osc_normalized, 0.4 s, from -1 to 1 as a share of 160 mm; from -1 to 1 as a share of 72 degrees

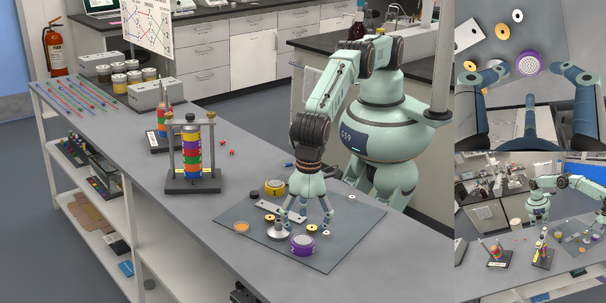R 573 402 95, 1 0 -100, 50 86 1, 72, tips 0 -44 147, 38 22 147, -38 22 147. Base. Camera 1186 1220 783, -40 -81 -44, -89 45 -2

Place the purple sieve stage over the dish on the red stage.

[-0.007, -0.008, -0.258, 0.000, 0.001, 0.012, -0.02, 0.000, 0.000, 0.000, 0.000, 0.000, 0.000, 0.000, 0.000, 0.000, 0.000, 0.002, 0.000]
